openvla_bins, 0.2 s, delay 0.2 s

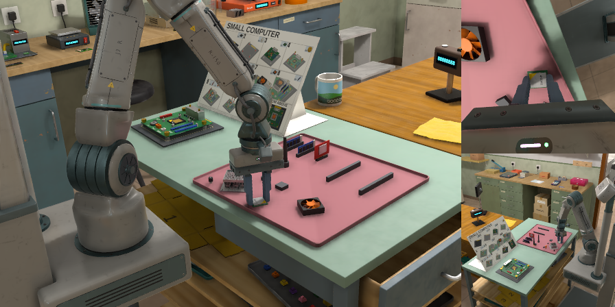R 62 99 1251, 6 91 41, -96 17 -24, 29. Base. Camera 626, -6 -91 -41

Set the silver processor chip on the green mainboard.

114 105 149 126 91 111 60 128 128 128
